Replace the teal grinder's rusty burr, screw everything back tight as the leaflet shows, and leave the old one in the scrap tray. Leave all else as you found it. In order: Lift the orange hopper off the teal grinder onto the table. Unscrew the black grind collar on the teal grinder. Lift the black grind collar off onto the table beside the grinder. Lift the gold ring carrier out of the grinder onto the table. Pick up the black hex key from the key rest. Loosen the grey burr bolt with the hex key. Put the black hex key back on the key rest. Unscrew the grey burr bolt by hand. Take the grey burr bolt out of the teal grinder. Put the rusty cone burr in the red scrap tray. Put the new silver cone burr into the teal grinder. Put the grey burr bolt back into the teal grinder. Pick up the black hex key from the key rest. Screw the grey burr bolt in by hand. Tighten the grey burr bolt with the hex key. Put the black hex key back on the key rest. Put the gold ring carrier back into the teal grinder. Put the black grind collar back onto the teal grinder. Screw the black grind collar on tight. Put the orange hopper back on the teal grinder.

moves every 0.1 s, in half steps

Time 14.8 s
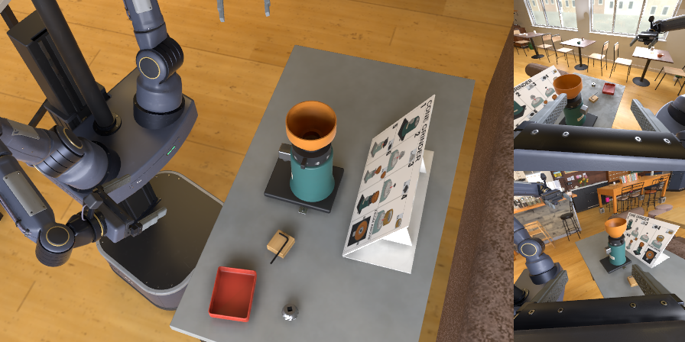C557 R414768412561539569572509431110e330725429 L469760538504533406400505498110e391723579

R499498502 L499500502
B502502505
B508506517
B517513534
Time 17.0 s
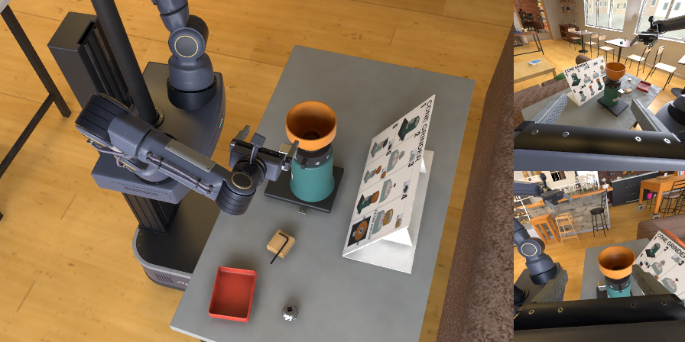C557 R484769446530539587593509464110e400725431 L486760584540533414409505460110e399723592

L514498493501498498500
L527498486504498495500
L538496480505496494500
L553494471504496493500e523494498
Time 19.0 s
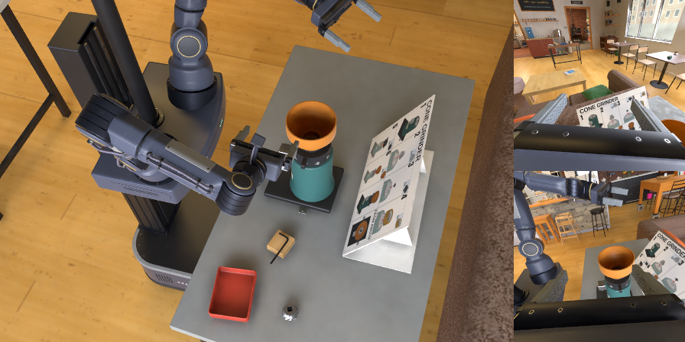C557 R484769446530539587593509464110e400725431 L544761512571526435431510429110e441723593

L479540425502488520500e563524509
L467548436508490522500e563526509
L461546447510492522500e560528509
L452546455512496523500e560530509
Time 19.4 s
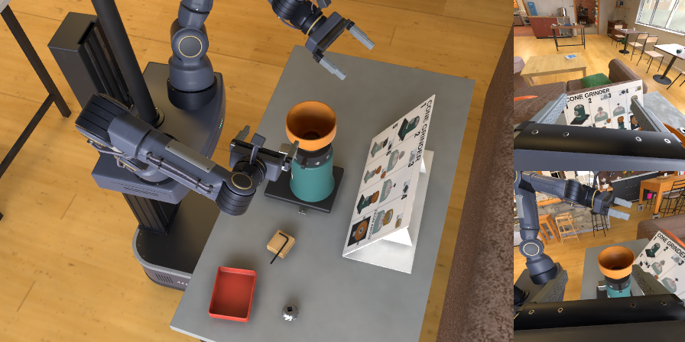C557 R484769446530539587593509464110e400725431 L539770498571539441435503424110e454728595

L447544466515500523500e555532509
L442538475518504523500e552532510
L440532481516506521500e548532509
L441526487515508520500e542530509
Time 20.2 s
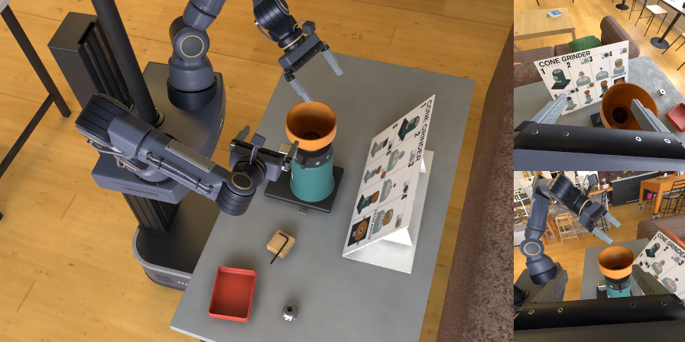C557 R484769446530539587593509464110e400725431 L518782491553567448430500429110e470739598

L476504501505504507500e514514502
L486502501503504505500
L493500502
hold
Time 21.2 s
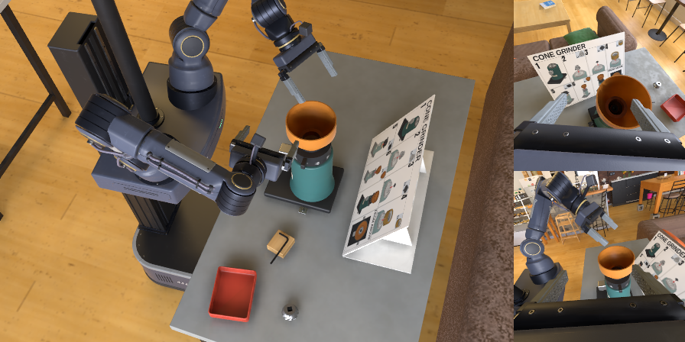C557 R484769446530539587593509464110e400725431 L514782492549571449428500431110e471741599

hold
hold
L503506500500500500460
L507518495500500500460
L513534490500498500460
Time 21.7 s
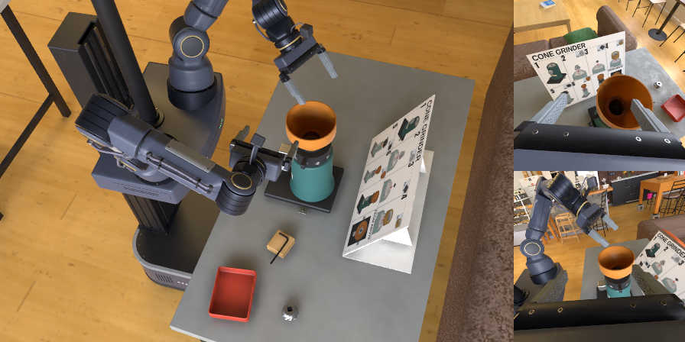C557 R484769446530539587593509464110e400725431 L515783491549571449428500431110e472741598

L517544486
L518548484
L518544484500500497460
L516538484500500497460
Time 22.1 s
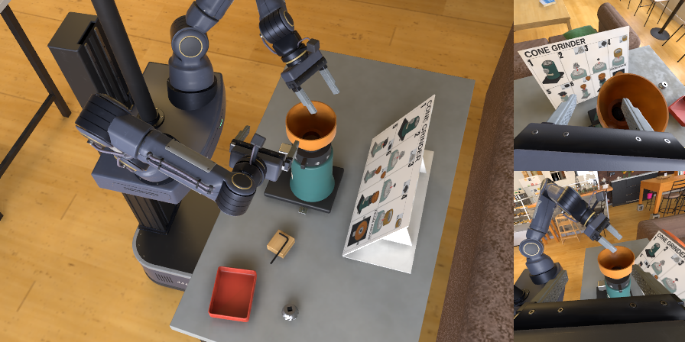C557 R484769446530539587593509464110e400725431 L519794488549571449428500430070e477744594

L514534486500500500462
L509524489
L507514495
L501506498
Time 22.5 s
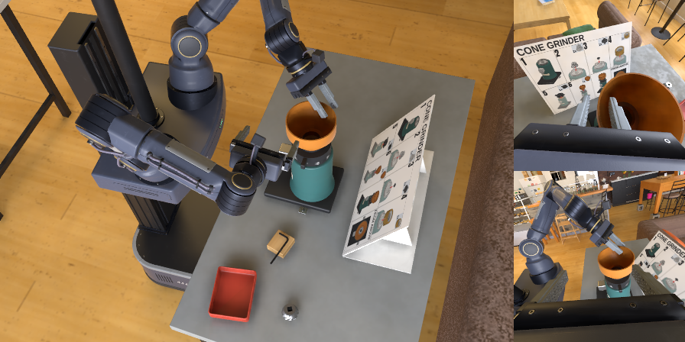C557 R484769446530539587593509464110e400725431 L521799485549571449428500430032e481746592

hold
hold
L497498503500500500468
hold
hold
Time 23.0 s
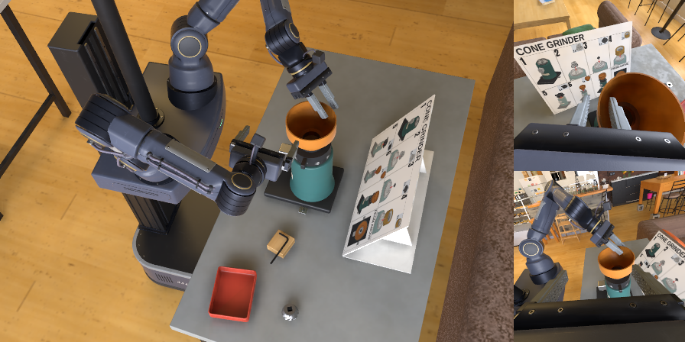C557 R484769446530539587593509464110e400725431 L522800485549571449428500430032e481746592

hold
hold
hold
L497496500
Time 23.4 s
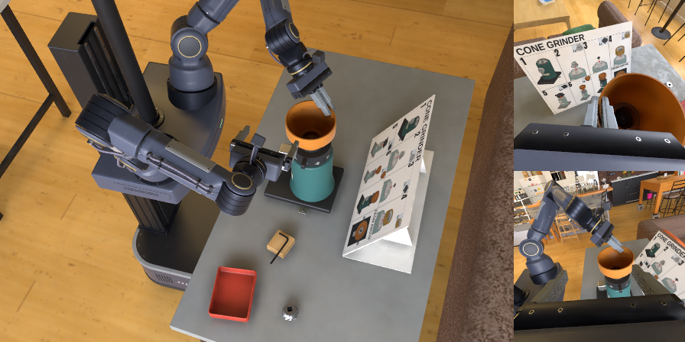C557 R484769446530539587593509464110e400725431 L522800485549571449428500430006e481746592

L497488500
L499478502e500500503
L499462502e497498503
L501452506
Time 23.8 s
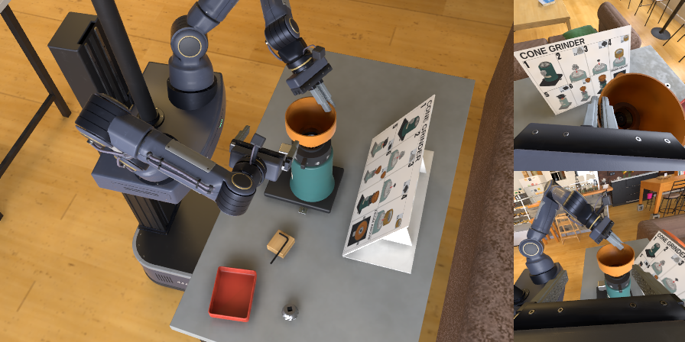C557 R484769446530539587593509464110e400725431 L522794485549571449428500430006e481746592

L509452526498496499500
L522466552498492499500
L537482580500488500500
L545496595500486500500e468502554
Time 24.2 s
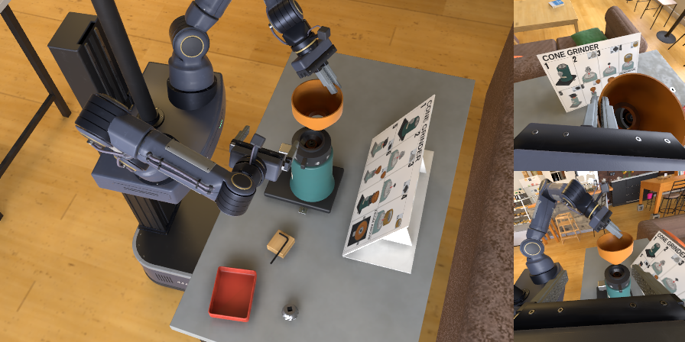C557 R484769446530539587593509464110e400725431 L528789497552571452433500426006e475744598

L550504602500484500500e465506557
L549506601500484500500e465506551
L548508602500482500500e466508547
L544510597500484500500
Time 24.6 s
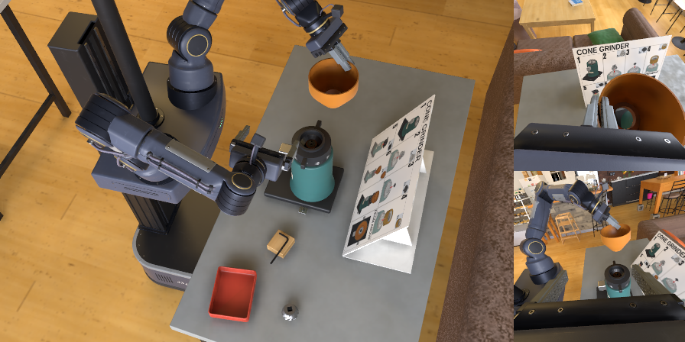C557 R484769446530539587593509464110e400725431 L537790515557570458440500420006e468745610

L542522590500484500500
L540530583500484500500
L533542572500484500500
L530552567500484500500
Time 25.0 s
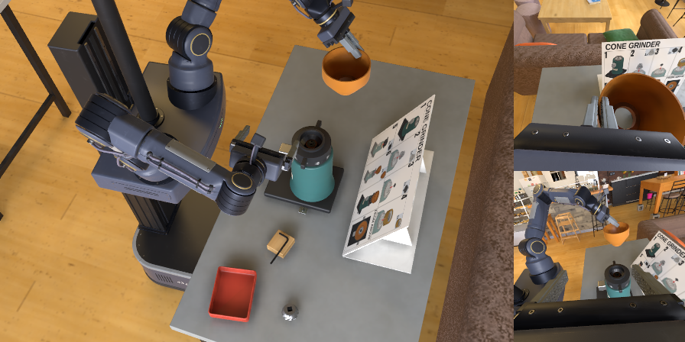C557 R484769446530539587593509464110e400725431 L547798534562571466451500413006e463747616

L525566557500484500500
L522574552500484500500e508520512
L518586544500484500500e518526510
L513594537498484499500e526534509
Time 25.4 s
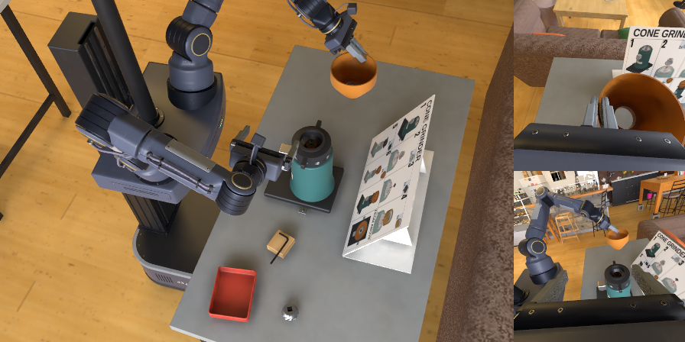C557 R484769446530539587593509464110e400725431 L551812543565571472460500408006e465751618

L511598530498484499500e535540505
L510604529500484500500e541556511
L511604527500484500500e542570515
L510602529500486500500e540580518
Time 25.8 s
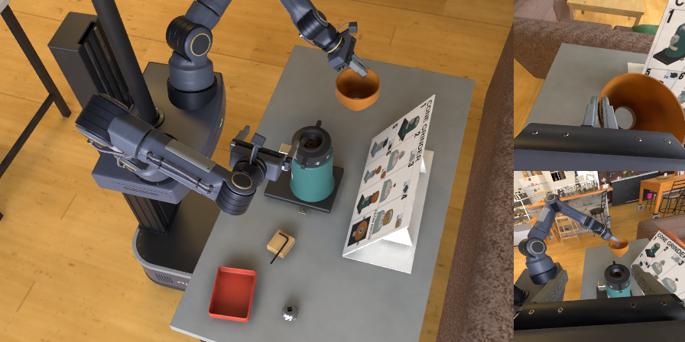C557 R484769446530539587593509464110e400725431 L554836550568570480472500404006e473762620

L508590525500488500500e533576514
L508576522500488500500e525572513
L504554517500490500500e518552507
L502534510
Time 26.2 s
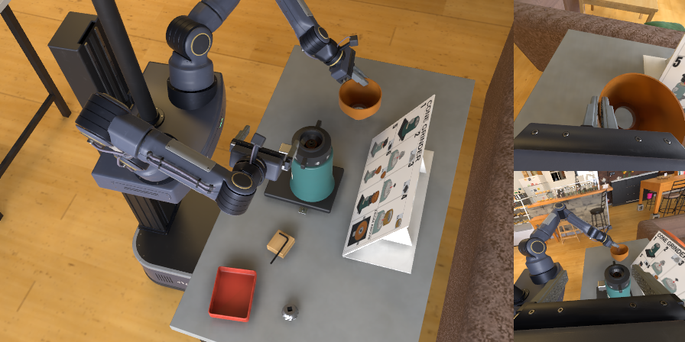C557 R484768446530539587593509464110e400724431 L556850554569571485479500402006e478776623

L499512504
hold
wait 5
L498496499
hold
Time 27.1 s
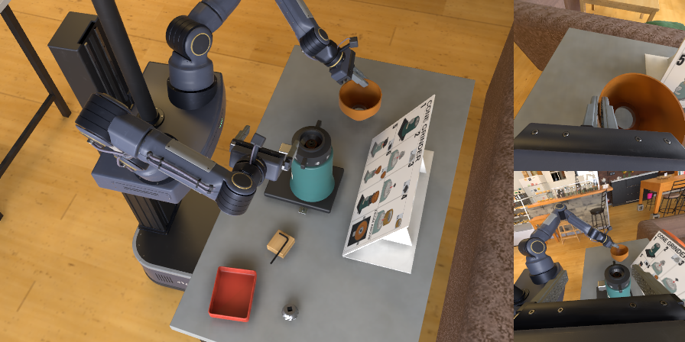C557 R484769446530539587593509464110e400724431 L556852554569571486479501402006e479777623

hold
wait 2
R503498503500500497500
R512494505501502493500
R524490509500504487500
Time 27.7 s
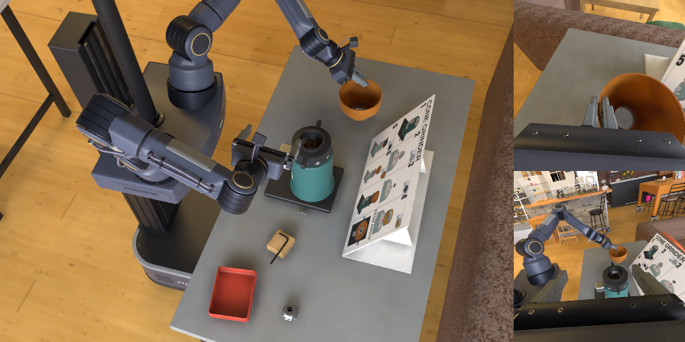C557 R486768447531538587593507464110e400725431 L556852554569571486479501402006e479777623

R534488513503508481500
R544484516502510476500
R552480515503512474500
R561474517502514470500
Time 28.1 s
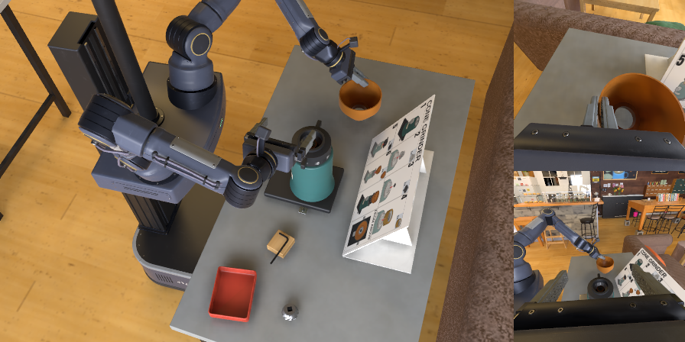C557 R496765450544530585590491457110e401725430 L556852554569571486479501402006e479777623

R568472518501518467500
R573468519501522467500
R577466514503528466500
R579464511501530467500
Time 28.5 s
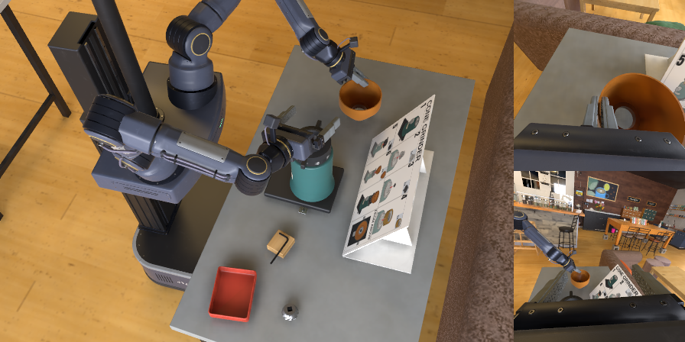C557 R512758453562517576577472443110e403725430 L556852554569571486479501402006e479777623

R580466507500534469500e511506493
R580470504499538473500e512508492
R574480499498540480500e512506495
R567490498496540486500e515504497
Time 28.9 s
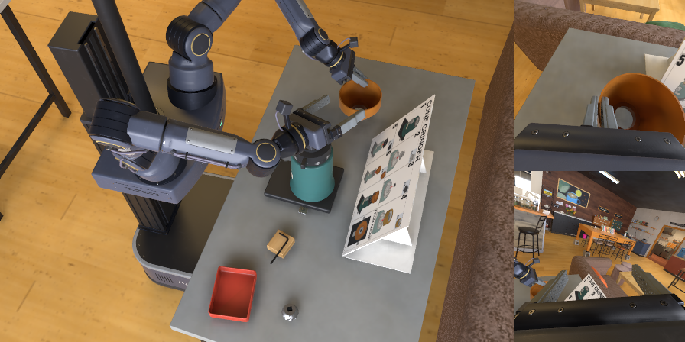C557 R527754454579507561558461429110e406726429 L556852554569571486479501402006e479777623

R561504496494542495500e515504497
R552520494492542504500e515504497
R542536496491540514500e517504498
R530554502491536524500e520506498
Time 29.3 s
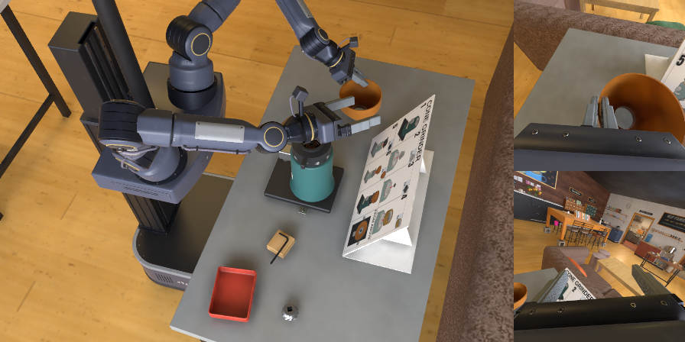C557 R538757453593510536536457417110e409727429 L556852554569571486479501402006e479777623

R520566507492532532500e527508496
R516572508496528539500e532512496
R511574512504526542500e541516495
R505574512508528546500
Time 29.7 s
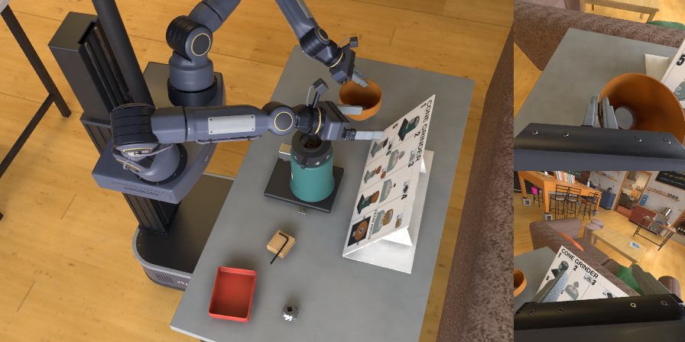C557 R543774455591538514529465411110e415729428 L556852554569571486479501402006e479777623

R497568513513528547500
R489570519514528548500e551524495
R478568523514526548500e552526494
R468562526511522549500e548524496
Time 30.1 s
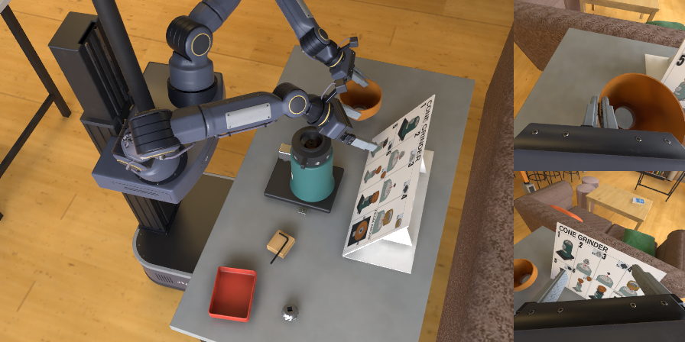C557 R541788460575566504519483403110e425733427 L556852554569570486479501402006e479777623

R457556529509520549500e547524500
R450552531507518548500e544524503
R445544532506514546500e541524503
R440538531506512546500e540524505
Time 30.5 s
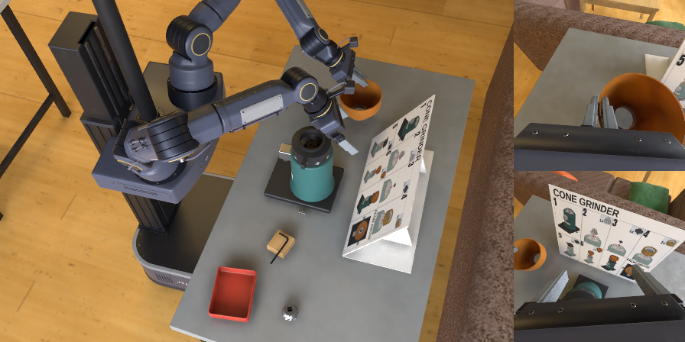C557 R531798466549587501512494401110e433738427 L556852554569571486479501402006e479777623

R439530530505510544500e537524505 L498498499
R439522530502508541500e536522507
R441516527500506537500e533520507
R445510522500504534500e528518507
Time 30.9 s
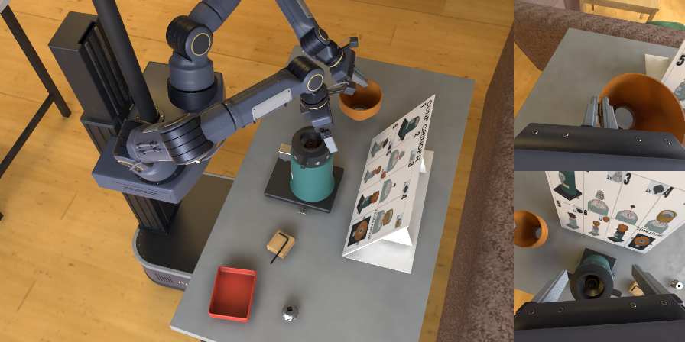C557 R519803472523597500507499400110e440742428 L556852554569571486479501402006e479777623

R451506519501504530500e525518508
R456502515499502526500e523516506
R461500512499500523500e519514505
R470500508500500518500e516510506
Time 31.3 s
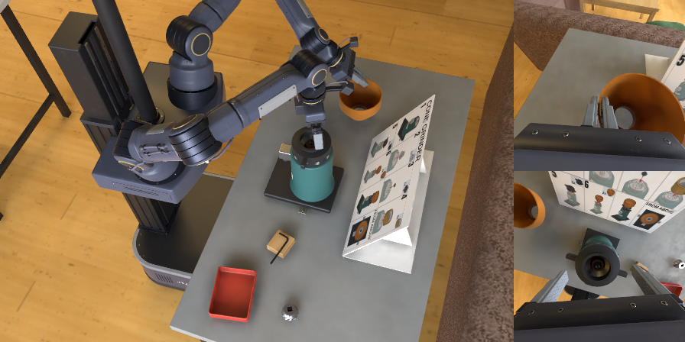C557 R511803476505600500506500400110e444745429 L556852554569571486479501402006e479777623

R476500506500500513500e512508505
R485498503499500507500e509506502
R490498499499500504500
R496498499
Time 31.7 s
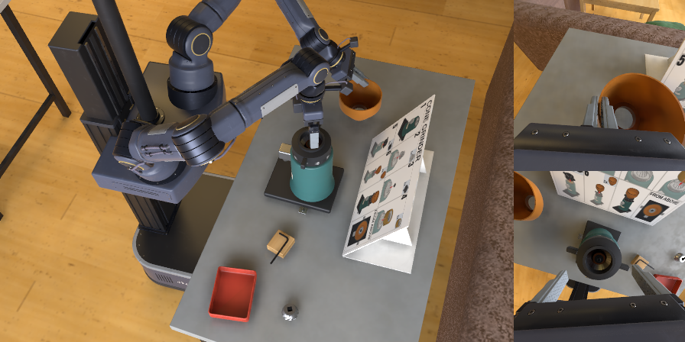C557 R508803476500600500506500400110e445746430 L556852554569571486479501402006e479777623

hold
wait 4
R494498498
hold
hold
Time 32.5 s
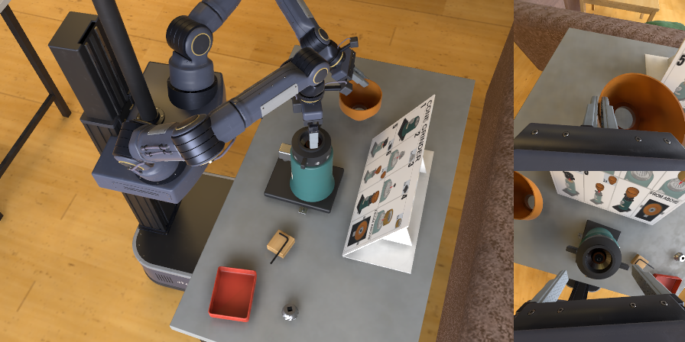C557 R508803476500600500506500400110e445746430 L556852554569571486479501402006e479777623

hold
R498512499500500500484
R500526500
R500542500
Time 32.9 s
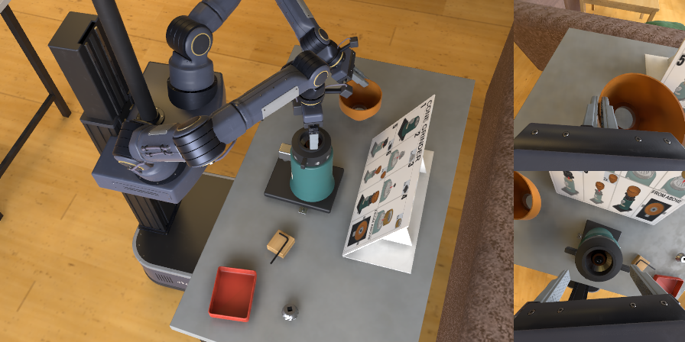C557 R508806476500600500506500400103e446746429 L556852554569571486479501402006e479777623

R497548500
R497548500
R497542500
R498530499
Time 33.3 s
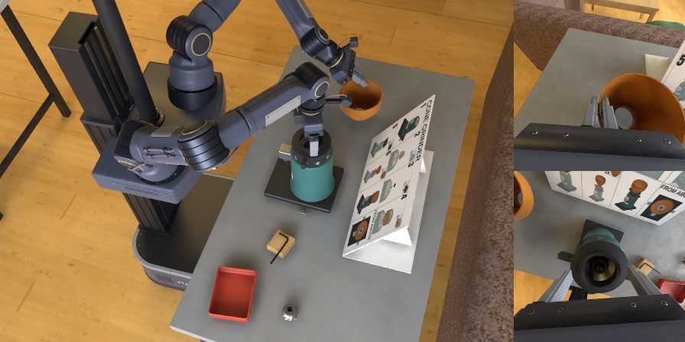C557 R508816477500600500506500400094e447749428 L556852554569571486479501402006e479777623

R498516499501508498500
R496506499500542500500 L497504500
R496500499500580500500 L497510500497498500500
R497498500500602500500 L498518499
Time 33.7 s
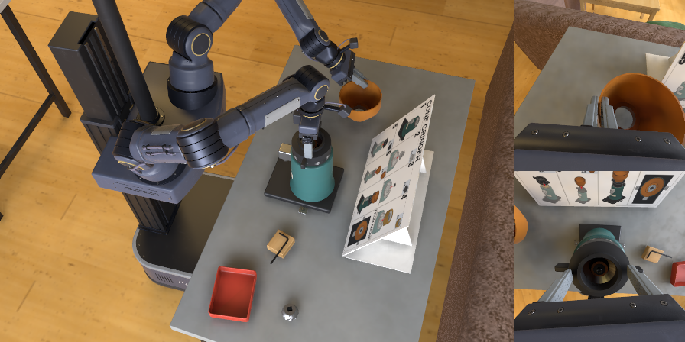C557 R508818477500600500469500405094e447748429 L556854554569571486480500402006e479778623

R498498499500610500500 L497520497
R498498499500608500500 L497516497
R498498499500606500500 L498510499500502500526
R497498500498608499500e494484516
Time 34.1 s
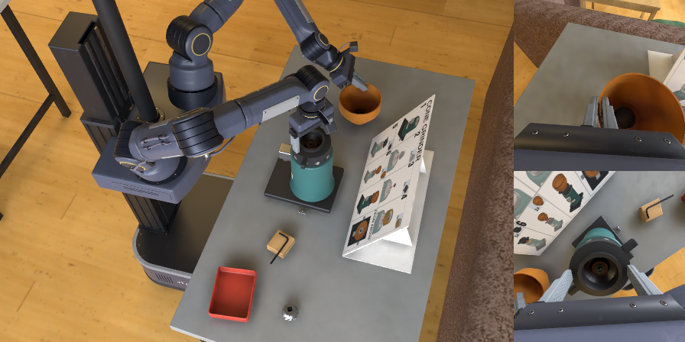C557 R508818477499600500412500453094e445743433 L557857554569571485480500402007e480782624

R497498497498608499500 L497500500500500500500
R497498497500608500500 L497498500
R498498499500608500500
R497498500500608500500
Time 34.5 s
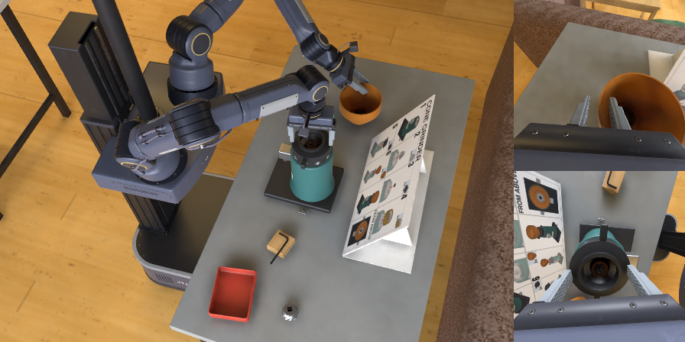C557 R509818477500600500404500527094e444740437 L556857554569571486480500402032e480782624

R497498500501602498500
R497500497500566500500
R497500497500526500500
hold
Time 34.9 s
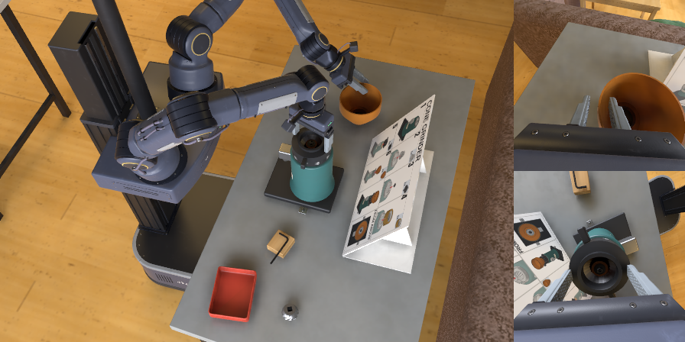C557 R508818477500600500422500562094e443737440 L556857554569571485480500402032e480782624

R497498500500500500460
R497498500500500500460
R498498499500500500460
R498498499500500500460
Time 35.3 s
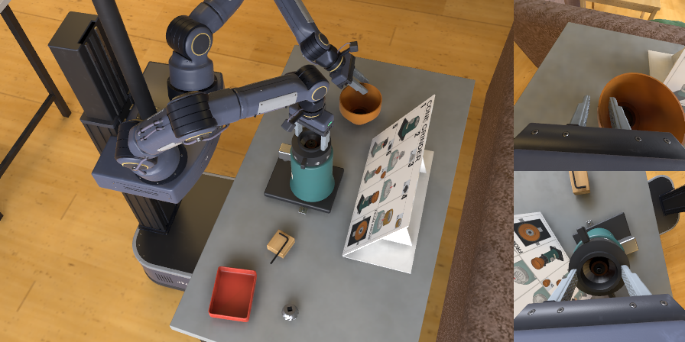C557 R508818477500600500422500562074e443737440 L556857554569571485480500402032e480782624

R498498499500500500460
R498498499501500498490
R498498499501492498490 L497496497
R498498499500454500490 L493490499
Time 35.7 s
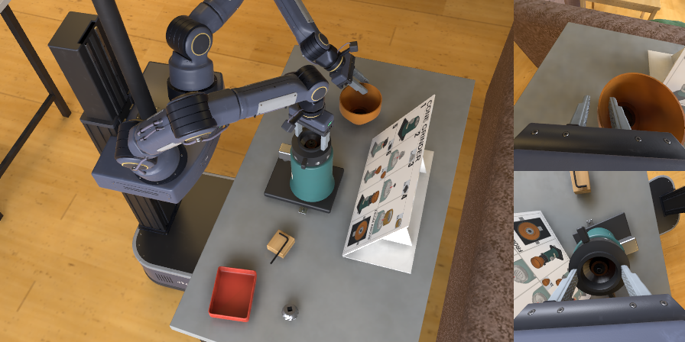C557 R508818477500600500421500561073e442737440 L556857554569571486480500402032e480782624

R498498499500412500500 L487482500
R498498499500388500500 L478466505
R498498499500384500500 L468450504
R498498499501382498500 L459438502500502500500
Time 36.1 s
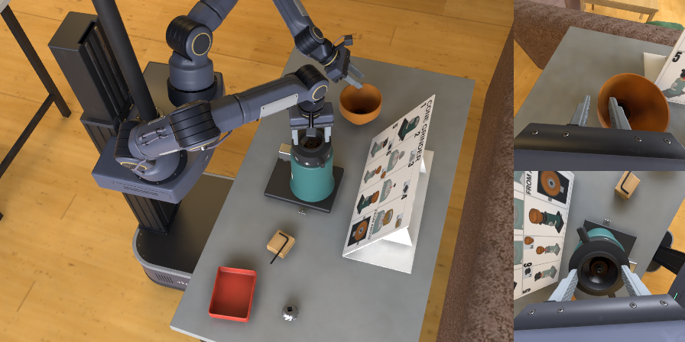C557 R508818477500600500401500486073e444740436 L551849555569571485480500402032e476775625

R500498497501386498500 L453434497500504500508e461438504
R500498497500384500500 L444430479500508500500e461434496
R500498497500384500500 L437430460502512501500e465432489
R500498497500386500500 L436432446502516501500
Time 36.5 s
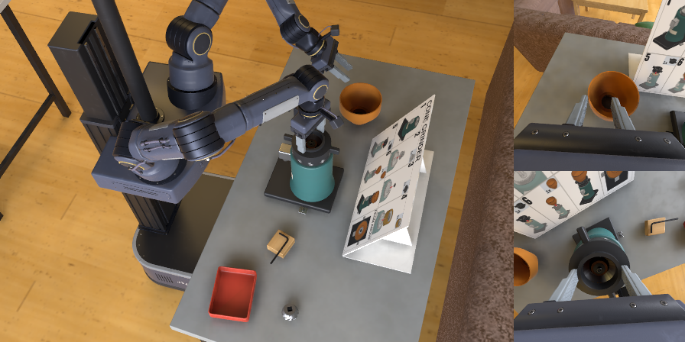C557 R508818477500600500435500424073e446745432 L542837551568571482475500403040e468762624

R500498497500386500500e514530477 L432432441500518503500
R501498498500384500500 L429432435499518502500
R501498498501382498500 L429432435500518500500
R501498498501386498500 L438442446502516501500e463446472
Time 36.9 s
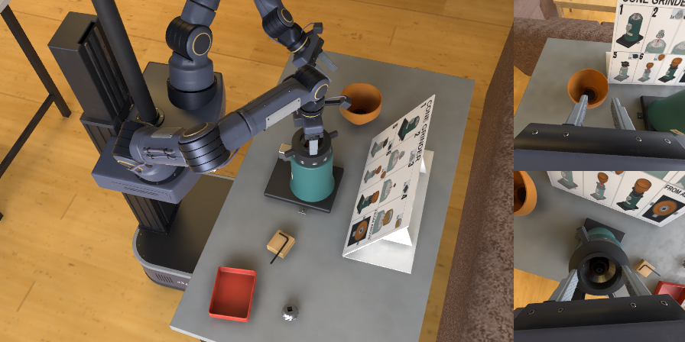C557 R508818477499600500520500402073e448750428 L526822538565571473462500408040e461747619

R500498500501384498500 L446448452502514501500e465456476
R500498500501384498500 L461464465499510502500e476472485
R500498500501386498500 L475478477499508502500
R500498500503384500500 L488488490
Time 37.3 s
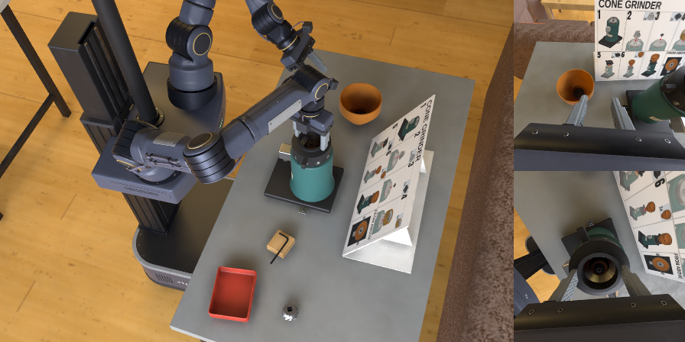C557 R508818476500600499585500447073e450755425 L519815531562572469455500410040e455740615

R500498500502386501500
R500498500502384501500
R500498500502384501500e515534489
R499498502502384501500
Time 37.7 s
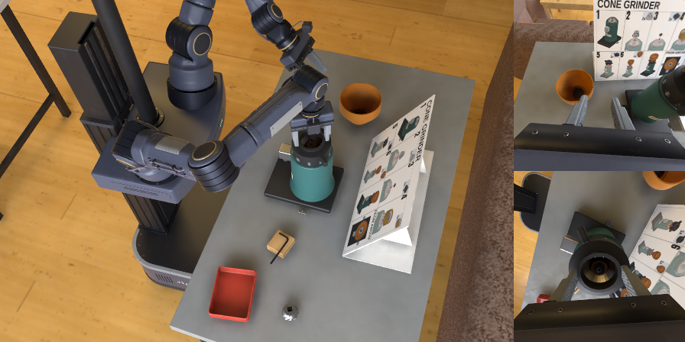C557 R508818476500600500597500526073e452760422 L519815531562572469455499411040e454740615

R499498502502382501500
R497498500500386500500
R497498500500386500500
R497498500499386502500
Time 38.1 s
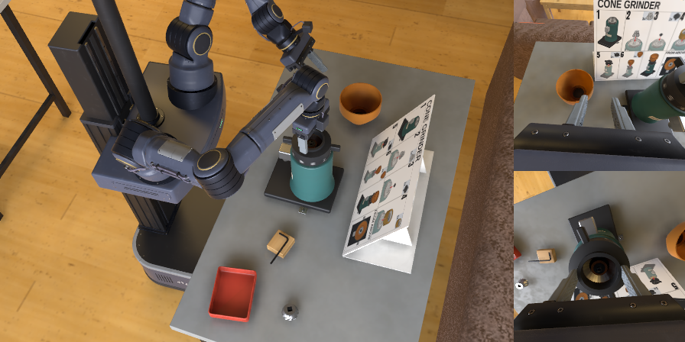C557 R508818476500600500547500588073e454765420 L519815531562572469455499410040e454740615

R497498500499386502500e513530497
R497498500500386500500
R498498499500392500500
R498498499500430500500
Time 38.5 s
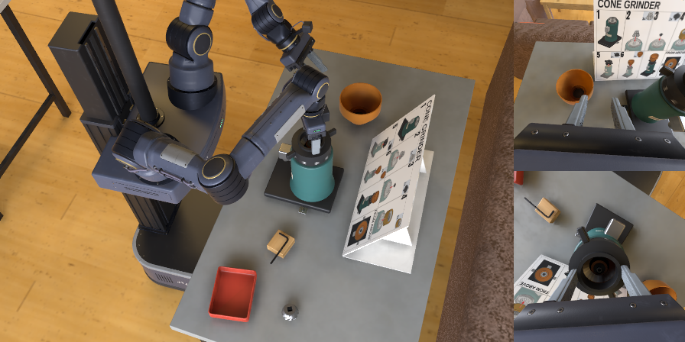C557 R508818477500600500472500596073e456771420 L519815531562572469455499410040e454740615

R498498499500474500500
hold
hold
R498498499500500500515
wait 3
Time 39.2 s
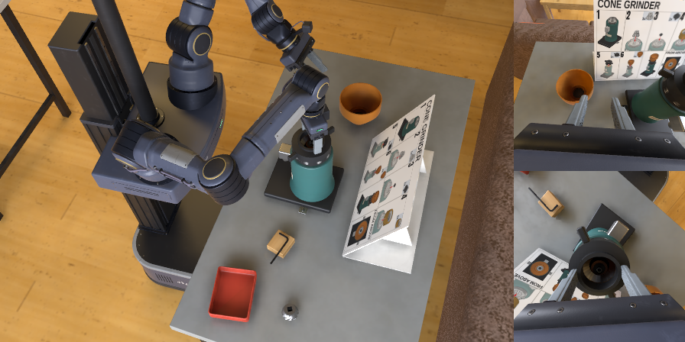C557 R508817477500600500468500595077e456771420 L519815531562572469455499411040e454740615

hold
hold
R497500500500508500500
R497498500500544500500
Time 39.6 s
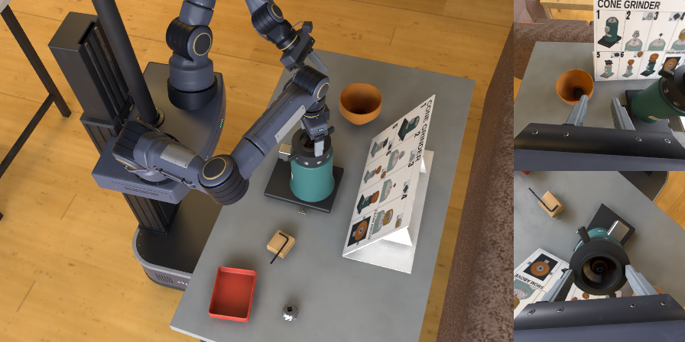C557 R509817476500600500469500595088e456771420 L519815531562572469455499411040e454740615

R497498500500584500500
R497496500500606500500e495482503
R497496500500608500500
R497498500500610500500
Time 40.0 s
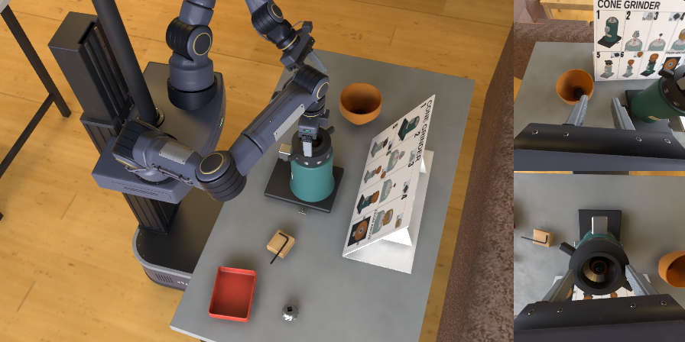C557 R508817477500600500534500594088e455767420 L519815531562572469455499411040e454740615

R497498497500612500500
R498498499500610500500
R497498500500608500500e495482506
R497498500500610500500
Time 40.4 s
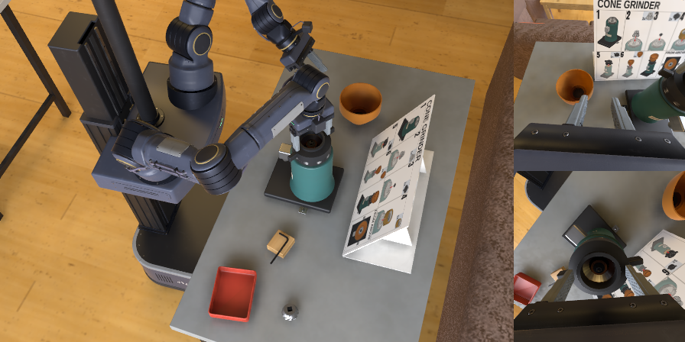C557 R508817477500600500591500541088e453762422 L519815531562572469455499411040e454740615

R498500499500610500500
R498498499500612500500
R497498500500612500500
R497498500498612499500
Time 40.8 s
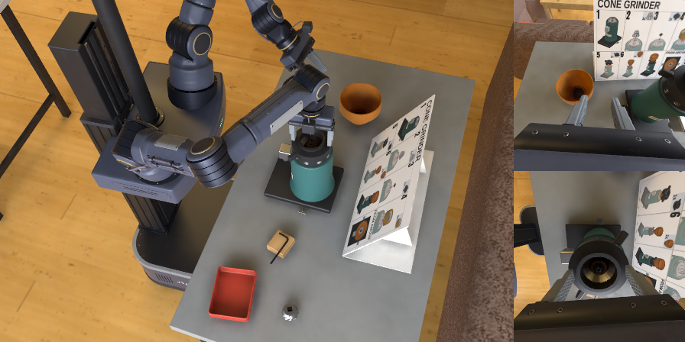C557 R508817476499600500594501465088e451757424 L519815531562572469455499411040e454740615

R497498500498612499500e491480511
R497498500501610498500
R497498500501608498500
R498498499500610500500
